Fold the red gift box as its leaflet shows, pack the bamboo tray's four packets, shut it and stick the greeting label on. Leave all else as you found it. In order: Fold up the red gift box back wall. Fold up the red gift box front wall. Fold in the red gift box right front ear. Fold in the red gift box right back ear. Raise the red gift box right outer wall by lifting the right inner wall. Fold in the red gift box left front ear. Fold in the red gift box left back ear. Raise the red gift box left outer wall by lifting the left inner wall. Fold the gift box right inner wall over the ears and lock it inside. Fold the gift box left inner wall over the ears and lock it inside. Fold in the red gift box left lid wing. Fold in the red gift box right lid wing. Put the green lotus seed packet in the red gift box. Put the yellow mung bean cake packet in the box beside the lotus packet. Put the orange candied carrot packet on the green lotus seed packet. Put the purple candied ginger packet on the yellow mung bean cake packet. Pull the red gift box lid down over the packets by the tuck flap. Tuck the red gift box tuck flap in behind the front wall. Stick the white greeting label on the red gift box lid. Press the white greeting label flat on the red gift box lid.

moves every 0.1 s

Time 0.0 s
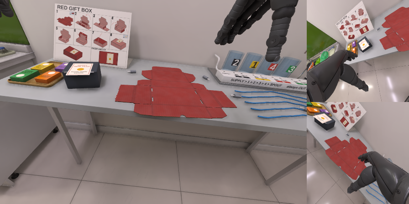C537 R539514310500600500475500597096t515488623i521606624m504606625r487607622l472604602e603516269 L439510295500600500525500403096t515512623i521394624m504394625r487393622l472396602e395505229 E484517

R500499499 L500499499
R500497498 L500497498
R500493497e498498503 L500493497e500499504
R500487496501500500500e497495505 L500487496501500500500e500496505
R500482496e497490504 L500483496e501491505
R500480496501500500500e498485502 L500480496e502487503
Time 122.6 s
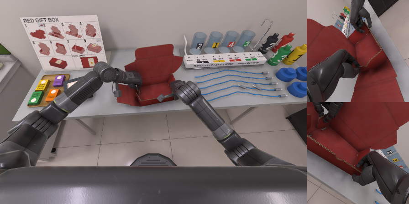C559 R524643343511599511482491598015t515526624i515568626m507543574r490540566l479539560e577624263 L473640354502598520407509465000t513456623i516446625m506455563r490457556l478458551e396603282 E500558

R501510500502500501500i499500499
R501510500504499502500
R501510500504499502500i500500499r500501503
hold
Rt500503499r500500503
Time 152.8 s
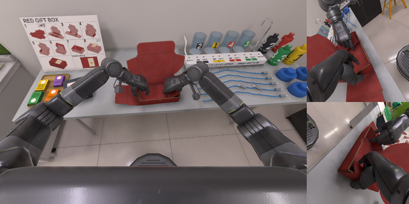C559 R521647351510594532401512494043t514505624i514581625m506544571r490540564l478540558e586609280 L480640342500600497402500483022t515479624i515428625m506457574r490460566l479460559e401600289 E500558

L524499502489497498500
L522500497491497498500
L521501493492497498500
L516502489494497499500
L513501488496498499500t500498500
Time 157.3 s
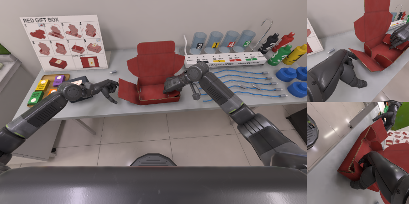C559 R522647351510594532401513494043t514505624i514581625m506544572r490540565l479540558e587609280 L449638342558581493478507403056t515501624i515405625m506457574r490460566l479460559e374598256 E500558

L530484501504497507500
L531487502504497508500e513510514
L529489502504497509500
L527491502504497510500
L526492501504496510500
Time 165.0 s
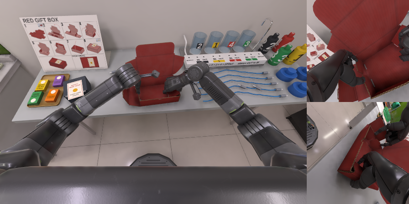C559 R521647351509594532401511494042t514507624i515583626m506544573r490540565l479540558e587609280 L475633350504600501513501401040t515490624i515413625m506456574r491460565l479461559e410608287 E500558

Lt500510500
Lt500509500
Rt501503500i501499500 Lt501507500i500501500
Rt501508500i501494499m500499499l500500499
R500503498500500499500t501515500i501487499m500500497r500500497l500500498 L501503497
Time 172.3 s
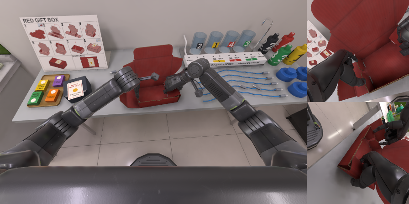C559 R522643351510594533402516485035t515512624i515580626m506544574r490540565l479539559e587606282 L474633345504600500516499401043t514494625i515415626m506456572r490459564l479461558e410610285 E500558

R500492500500495499500 Lr500500501
Li500497500m500500501
hold
R500499500
hold
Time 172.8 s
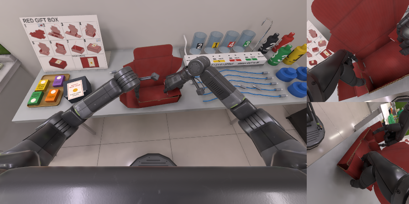C559 R522642351509594533403516482040t515509624i515584626m506544575r490540566l479539559e587605283 L474633345504600500516499401044t514494625i515414626m506457573r490460564l479461558e410610285 E500558

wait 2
Rt500500501
R500499499
hold
Rt500502500
hold
Lt500497500i500502500r500500501
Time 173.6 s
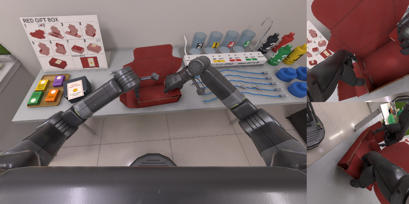C559 R522642351509594533403516482040t515508625i515584626m506544575r490540566l479539559e587605283 L474633345504600500516499401044t514494625i515414626m506457573r490460564l479461558e410610285 E500558

Lt501494500i501505500r500500499
Li501506500m500500498r500500498l500499499
Lm500500497l500499498
Rt500502500 L500502499r500499498
R499499499t500502499m500500499 Lt500496500i500502500m500500498r500499498l500500498
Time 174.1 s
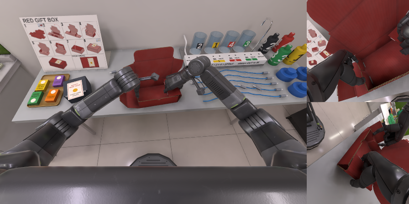C559 R522642350509594533403516482040t515509625i515584626m506544575r490540566l479539559e587605283 L474633344504600500517499401037t515490625i515419626m506456570r490459563l479460557e410610284 E500558

hold
Lt500498500i500501500
Li500500499r500500501
Rm500500501 Li500499500m500500501l500500501
R499499499500501501500t500497500i500503500 Lm500500502
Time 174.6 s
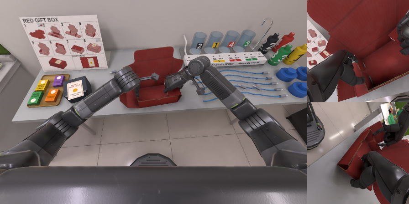C559 R522642350509594533403516482039t515510624i515584626m506544574r490540566l479539559e587605283 L474633344504600500517499401035t515488625i515419625m506456569r490459562l478460555e410610284 E500558

R497498499499501503500t499490501i500509500 Lt501501499i500498500r499501502l500500502
R496497499499501507500t499486500i500511500 Lt501502500i500497500m500500503r499500502
R497494499498500512500t500487500 Lt500503500i500496500m500500504l500500502
R500492499497500516500t500491499 Lt500503500i500496500r500500502
R502490500496500518500 Lt500503500i500496500
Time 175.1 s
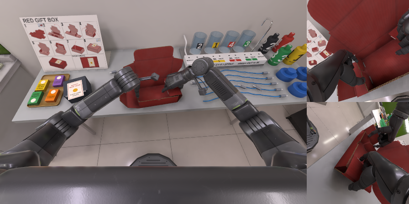C559 R520640350496595530402501482061t515494624i515595626m506544575r490540566l479539559e588607281 L474633345504600500516499401038t515490625i515418625m506457574r490459564l478460558e410610284 E500558

R502489500496500519500t500499500 Lt500503500i500496500l501500501
R503488500496500520500t500501500 Li500496500r500500501
R504488500497501520500t500503501 Li500496500
R504488501497501520500t501504501 Li500496500l500501501
R502489500497500518500t501504501 Lt501501500
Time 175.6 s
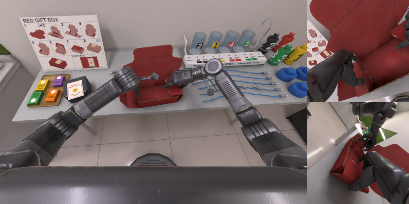C559 R521635350465590525407468484061t515494624i515595626m506544575r490540566l479539559e589610276 L474633345504600500517499401041t514492624i515416625m506457575r490459566l479460559e410610285 E500558

R500491500497500515500t500504500
R497493499498500511500t500505500 Li500496501
R496495499499500507500
R495497499499500504500t500504500 Lt501500500
hold
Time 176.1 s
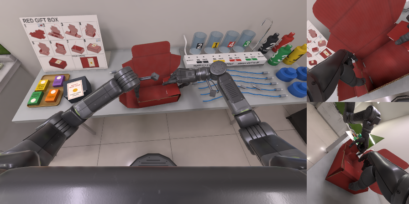C559 R520631350450583523414452485057t515498624i515595626m506544575r490540566l479539559e587613274 L474633345504600500517499401043t515492624i515411626m506457575r490459566l478461560e410610284 E500558

L500502498t500497500i500505500m500500498r500500498l501499498
Lm500500497r500500497l501500497
Rt501503501 Lm500500497l501500497
Lt501498500i501503499m500500497r500500497l500500498
Lt500502500i500499499m500500502r500500502l500500502
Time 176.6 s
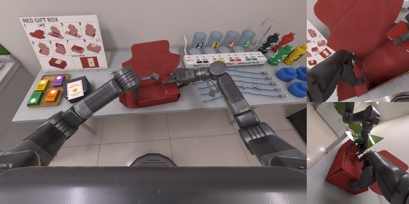C559 R519631350449583522414451486056t515498624i515595626m506544575r490540566l479539559e587613274 L474633344504600499517499401037t514489624i515417626m506456571r490460563l479461557e410610284 E500558

R499498498 Lt501503500m500500503r500500502l500500502
Lt501504500
Lr500500502l500500501
R499499498 Lt501503500
Lr500500501
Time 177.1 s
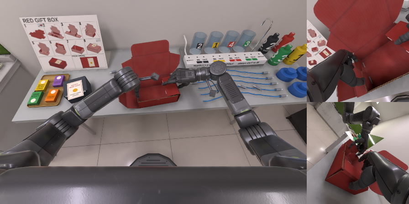C559 R519631350449583522414451486056t515499624i515595626m506544575r490540566l479539559e587613274 L474633344504600499516499401040t515491624i515415625m506456574r490460566l478461559e410610284 E500558

Lt501503500
Rt501502501 Lt501502501
L500499498504500501500t501509500i500495500
L500497497511499502500t500516500i500489501
Rt501502500 L500496496514499503500t500517499i500489500
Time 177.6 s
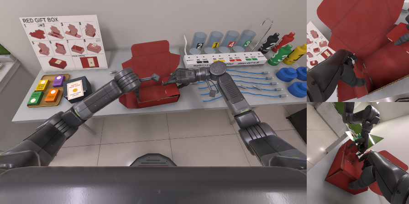C559 R519631350449583522414451486056t515499625i515595626m506544575r490540566l479539559e587613274 L474632345503600505517504402048t515497625i515410625m506456574r490460566l478461559e409610284 E500558

R499499499 L499497496511499502500t501515498
L498501497506498501500
L497501499503496501500e499500500
L496502500500495500500t501501500
L496502501497496499500t501498500
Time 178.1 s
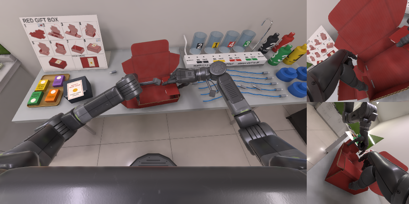C559 R519631350449583522414451486056t515499625i515595626m506544575r490540566l479539559e587613274 L473631345500599514521514403067t515512623i515403625m506456574r490460566l478461559e409610283 E500558

Rt500501500 L497503500495497499500t501496501
L498503500494498499500t501494501
L498503501494499499500t501493502
L499502501495500498500t501493502
L499501501497500499500t501493501
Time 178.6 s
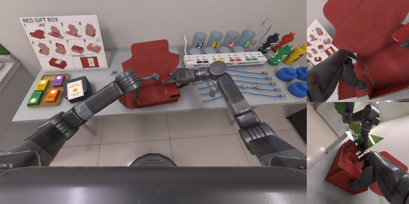C559 R519631350449583522414451486056t515498624i515595626m506544575r490540566l479539559e587613274 L472632345502600504524503403062t515507624i515403625m506456574r490460566l478461559e410610284 E500558

Lt501493501
hold
L499500499500500500500
Li500501501
Lt500497501
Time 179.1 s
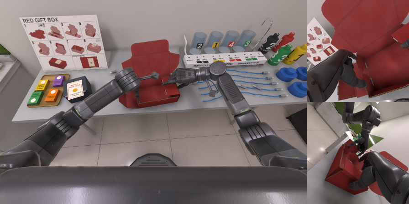C559 R519631350449583522414451486056t515498624i515595626m506544575r490540566l479539559e587613274 L472632345503600502524502403058t516502624i515403625m506456574r490460566l478461559e410610284 E500558

hold
Li501501500
Lt500499500i501499500
Lt500496500i501503500m500500499r500500498l501500499
Lt500497500i500503501m500500497r500500497l501499498
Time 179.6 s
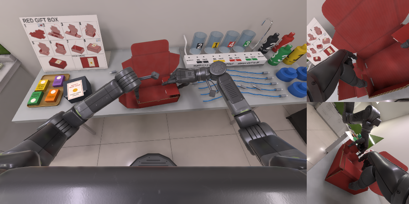C559 R519631350449583522414451486056t515498624i515595626m506544575r490540566l479539559e587613274 L472632345503600503524502403057t515502625i515403626m506456574r490460566l479461559e410610284 E500558

L500499499r500500498l501500498
L500496499t499500500i500501500m500500499l500500499
L499492498t500503500i500499500m500500502r500500501l500500501
L496491497500501500500t500504499i500497499m500500503r500500502l500500502
Rt499500500 L494492496499502500500
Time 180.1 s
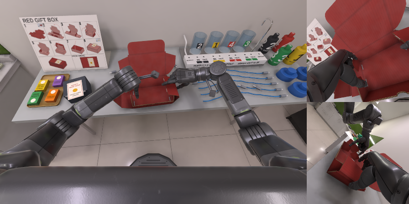C559 R519631350449583522414451486056t515499624i515595626m506544575r490540566l479539559e587613274 L472630345503600502524502403057t515502625i515404626m506456573r490460565l479461558e410610285 E500558

Rt500499500 L494496497t500502500
L497497498
hold
L500499499
hold
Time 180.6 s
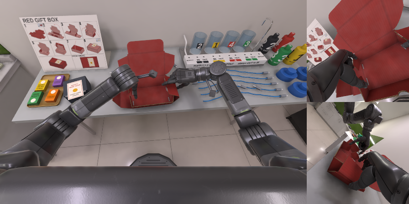C559 R519631350449583522414451486057t515498624i515595626m506544575r490540566l479539559e587613274 L470629344503600501523501403060t515504625i515402625m506456574r490460566l479461559e409609285 E500558

hold
hold
L499499498
hold
L499499498
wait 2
L499499499t500501500i500499500
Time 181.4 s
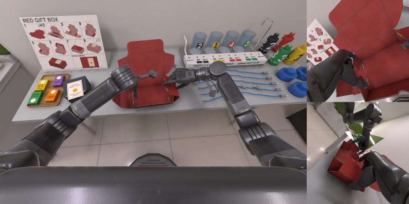C559 R519631350449583522414451486057t515498624i515595626m506544575r490540566l479539559e587613274 L470629344503600501523501403060t515504625i515402625m506456574r490460566l479461559e409609284 E500558

L493497499500502500500t500506499i500494499
L487496500500504499500t500507499i500493499
L482497500500505499500
L482499500500505500500
L487500500500504500500
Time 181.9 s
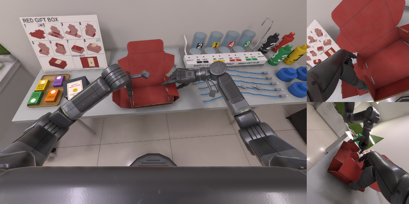C559 R519631350449583522414451486057t515498624i515595626m506544575r490540566l479539559e587613274 L464629344503600501516500401069t515511623i515397624m506456574r490460566l479461559e403608282 E500558

L493501500t500501500
hold
L499500499
hold
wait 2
L500502499
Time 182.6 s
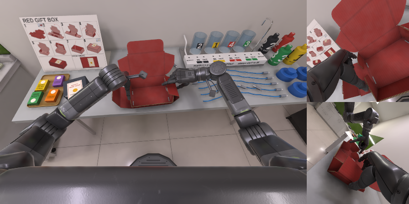C559 R519631350449583522414451486057t515498624i515595626m506544575r490540566l479539559e587613274 L463629344503600501515500401070t515512623i515397625m506456574r490460566l479461559e401607281 E500558

L500505500500499500500
L500507500
L500505499
hold
Li500498499
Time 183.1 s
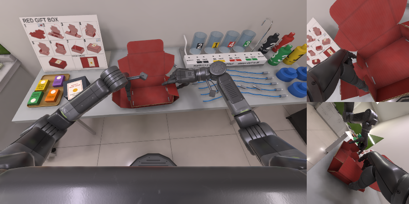C559 R519631350449583522414451486057t515498624i515595626m506544575r490540566l479539559e587613274 L463632345503600501516500401071t515512623i515396624m506456574r490460566l479461559e401608280 E500558

Li500498499
hold
Li500497499
L500501499t500494502i500505501
Lt500489502i500511501
Lt500488502i500512501
L500502499500501500500t500489501i500509500
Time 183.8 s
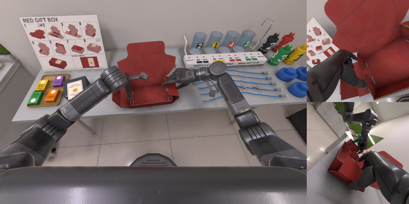C559 R519631350449583522414451486057t515498624i515595626m506544575r490540566l479539559e587613274 L463632345503600501516500401056t515503625i515407626m506456574r490460566l479461559e401608280 E500558

L500502499t500489500i500509500
L500502498t500490500i500504500
L501502498500501500500t500492500i500504500
Lt500497500i500503500
L501502499500501500500t501497500i501504500
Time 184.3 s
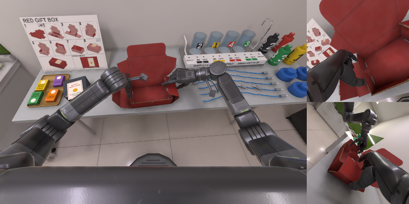C559 R519631350449583522414451486057t515498624i515595626m506544575r490540566l479539559e587613274 L463632345503600501515501401045t514495625i514412625m506456574r490460566l479461559e401609280 E500558

L500502499500501500500m500500499
L500503499t501495500i501504500m500500497r500500497l500500498
L500503498500501501500t500495500i500505500
L501503498500502501500t500495500i500505500m500500497r500500497l501500497
L501503498t500495500i500505500m500500497r500500497
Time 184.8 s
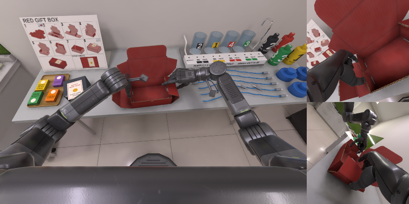C559 R519631350449583522414451486057t515498624i515595626m506544575r490540566l479539559e587613274 L464633345503600502513501401038t515489624i515417625m506456571r490460563l479461557e401609280 E500558

L501503499m500500497l501499498
L501503498500501500500t500499500i500501500r500499498l500499499
L501503498r500499500
L500503498t500502500i500498500m500500501r500500501l500500501
Lm500500502r500500502
Ll500501502
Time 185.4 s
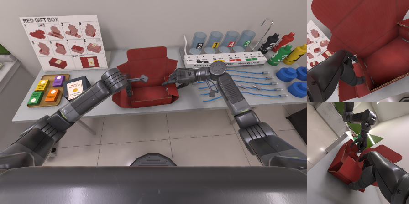C559 R519631350449583522414451486057t515498624i515595626m506544575r490540566l479539559e587613274 L464633345503600502512502401035t515487624i515418625m506456570r490459562l479460556e400609280 E500558

Lt500503500i500498500m500500502r500500502
Lm500500502
hold
Ll500500501
Lm500500501r500500501
R499499499t500503500i500498500 Li500498500
R497500498501502500500t500505500i500496500 L500502498
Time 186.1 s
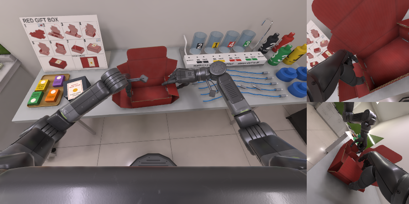C559 R519631350449583522414451486056t515498624i515595626m506544575r490540566l479539559e587613274 L464633345503600502512502401035t515488624i515418625m506456573r490459565l478461558e400609280 E500558

R494500497501504500500i500496500 L500502497m500500501r500500501l501500501
R491500497501504499500t500499500i500496500 Li500499500m500500502
R490500497500502498500i500496500 Lr500500501
R489501497501500496500i500496500 Lm500500501
R491502498501500495500i500496500 Lt500503500
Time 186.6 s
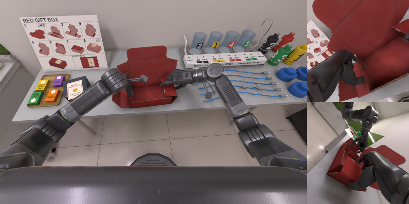C559 R516632349453584525412454489053t515498624i515588626m506544575r490540566l479539559e587614273 L464633345503600502512501401036t515488624i515417625m506456574r490459566l479461559e400609279 E500558

R492503499501500492500i500496500 Lt500504500
R493505499501500489500i500496500
R494506498502500486500i500496500
R495507498503500484500i500496500 Lt501504501i501500501
R497507498503500482500i500495500
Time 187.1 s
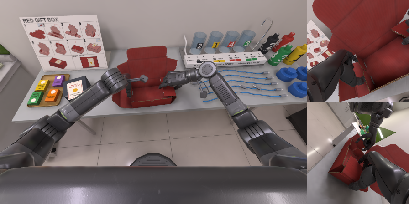C559 R513635349470591527405472488050t515498624i515582626m506544575r490540566l479539559e587612276 L464633345503600502512501401037t515488624i515417625m506456574r490459566l479461559e401609279 E500558

R498508499502500480500i500495500 Lt500505501
R499508499502500479500i500495500 Lt500505500
R498507499503500480500i500495500
R499507499503500480500i500495500 Lt500499500i500502500m500500499
R500508499503500480500i500494500 L500503497t500496499i500503499m500500497r500500498l500500498
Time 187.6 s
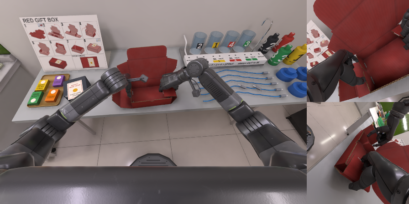C559 R514640349502595531401506487047t515498624i515575626m506544575r490540566l479539559e585607283 L464633345503600502512501401037t515489625i516417626m506456574r490459566l479461559e401609280 E500558

R501507499503500480500i500494500 Lr500500497
R501506500503500481500i500494500 Lt500497500i500505500m500500497l500500497
R502506500502500483500i499494500 Lt500499500i500503500m500500497r500500497
R503508500501500486500i499494500m500500501 Lt500501500i500501500l500499498
R505509500500500489500i500494500 Li500499500m500500499l500499500
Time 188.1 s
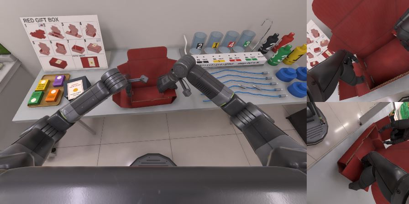C559 R515641349528589536407534488041t515498624i515566626m506543572r490540566l479539559e580604290 L464633344503600502512501401031t516485624i515421625m506456570r490459562l479461556e401609280 E500558

R506510500500500492500i501493500 Lm500500501r500500501
Ri501493500 Lt500503500i500498500l500500501
Rt500508501i501492498m500501502r500500499 Lm500500502r500500502l500501501
Rt501524500i504479491m500501500r500500497l500500498 Ll500501501
R508510500t502539497i506467483m500501498 Lt499503501
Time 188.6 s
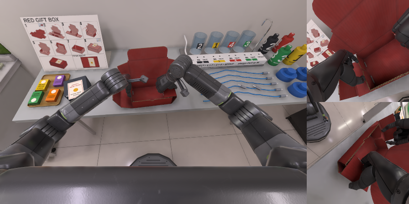C559 R515641349533587537409539488036t515500625i516559625m507543570r490540565l479539559e579603291 L464633344503600502512502401032t516486624i515420625m506456571r491460563l478461557e401609280 E500558

Rt502542495i506468482m500500497r500500497l501500497 Li500498500m500500501r500500501l501500501
Ri504473485m500500497r500500497
R506509500498500498500i503479489m500500497l501501498 Lt499503500m500500503r500500502l500500502
Ri503481491m500500498r500500497l501500498 Li500499500l500500502
Ri503482491m500500498l500500498 Lt499504500
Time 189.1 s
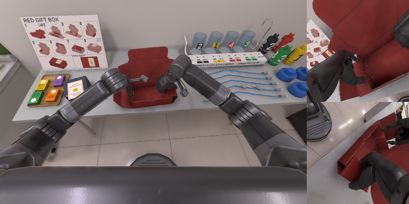C559 R515641350534586537409541488033t516499624i518549620m507546565r491540561l479540555e579603291 L464633344503600502512501401035t516487624i515418625m506457574r491460565l479461559e401609280 E500558

Rr499500497l500500498
Lt498504500
Rt502542496r500501497l500501498 Lt498505500
R505505499t501522500i502491496m500499500r500500499l500500499
R501501499499500500500t499500500i500500501m500500501r500500501l500500501
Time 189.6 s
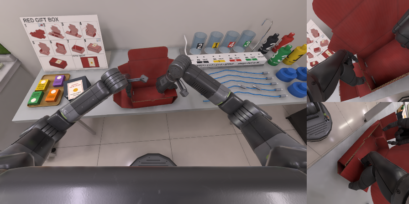C559 R515641349535586537410541488035t516499624i519549620m507548564r490540558l479540553e579603291 L464633344503600502512501401037t516489624i515417625m506456574r491459565l479461560e401609280 E500558

R503497500499499501500t500499500i500501500 Lt498505500
R508495501499499503500t499499500i499501500
R512495502498499505500t499499500i499500499
R512497501498500505500t500498500i500501500 Li500499500
R509499500498500505500t500493500i498518503m500500502r500500502l500500502 Lt499502500
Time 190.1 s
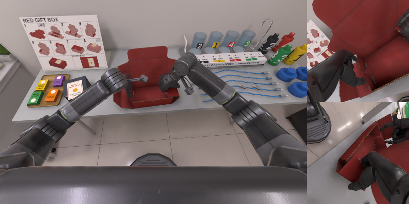C559 R518639350529589536408536487040t516496624i518554622m507548565r490540559l478540554e581602290 L464633344503600502512501401039t515491624i515417625m506456574r491459565l479461560e401609280 E500558

R507501500499500505500t500491499i498538503m499498505r500500504
R505501500499500505500i498544502m499495508r500500504l500500503
R505502500499500505500t500498500i499526501m499496508r500501503
R504503500499500505500t500502501i500507500m499499507r500500502 Lt499501500
R504504500499500505500t500504501m500500507r500500502l500500502
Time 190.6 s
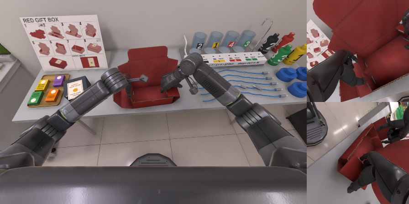C559 R519639350521591535405527486065t515489623i515594625m506544573r490540564l478540557e584603288 L464633344503600501512501401039t515491624i515417625m506456574r491459565l479461560e401609280 E500558

R504504500499500505500t500504501i500498500m500500507r500500502
R503504500499500505500t500505501
R502504500498500505500t500505500m500500504l501499501
R502503500498500506500t500504500m500500501 Lt500501500
R502502500498501506500t500504500
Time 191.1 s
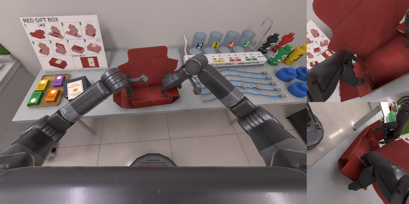C559 R519639350511594533403517485057t515496624i515593625m506543579r490540566l479539559e586604285 L464633344503600501512501401039t514490624i515417625m506456574r491459565l479461560e401609280 E500558

R502501501499501507500t500504500m500500499
R502500501499500507500m500500498
R502498500499500508500m500500498
R501497499499500508500m500500498 Lt501500500
R501497499499500508500m500501498
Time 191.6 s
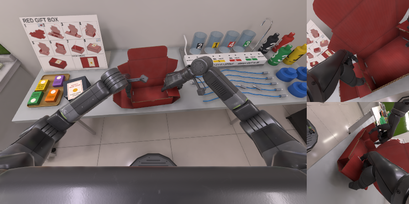C559 R519639350500595531401504486053t516500625i515593625m506543576r490540566l479539559e588606282 L464633344503600502512501401039t515491624i515417625m506456574r491459565l479461560e401609279 E500558

R501497500499500508500m500501498 Lt501499500
R502496500498500510500
R502495500498500513500m500500499 Li499500500
R503495500498500516500
R503495499497500517500 Lt500499500
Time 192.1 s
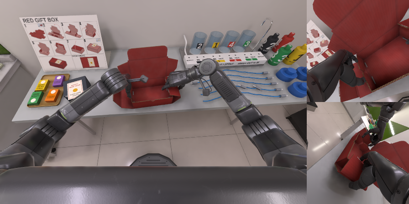C559 R520637350480594528402483486053t516500624i515593625m506544574r490540566l479539559e590608278 L464633344503600502512501401039t515490624i514416625m506456574r491459565l479461560e400609279 E500558

R502494500497500518500
R502494500498500518500
R502494500498500518500 Li501501501
R503494499498500517500t499501500
R502494500497500516500 Lt500499500
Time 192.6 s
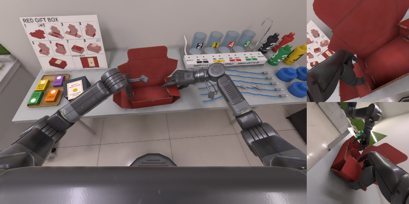C559 R520634350453585525412455487054t515500624i515593625m506544574r490540566l479539559e589612273 L464633344503600502512502401038t515490624i515417626m506456574r491459565l479461560e400609279 E500558

R502495500498500514500
R501497500498500511500
R501498499499500507500
hold
Li500500499
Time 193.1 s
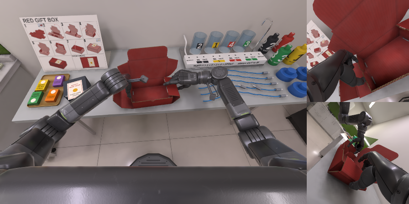C559 R521633350442578523419443488053t515500624i515593625m506544574r490540566l479539559e587615272 L464633344503600502512502401038t515490624i515417626m506456574r491459565l479461560e400609279 E500558

hold
Lt500498500
hold
Rt501503500i500496500
R499501500t501508500i500491500 Li501500500
R498502500t501500500i499487500
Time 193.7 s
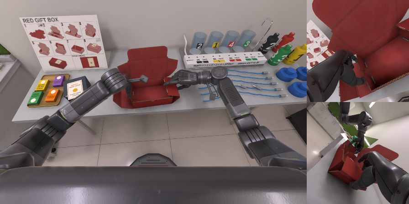C559 R520633350442578523419443488049t515502624i515589625m506544574r490540566l479539559e586615272 L464633344503600502512501401038t515489624i515417625m506456574r491459565l479461560e400609279 E500558

Rt500498500i499487500 Lt500499501
Ri500488500
Rt500507500i501499500 Li500500501
Rt500514500i501496500m500500497r500500498l500500498 L500499499
Rt501517500i501494499r500500497l501500497 Li499500501
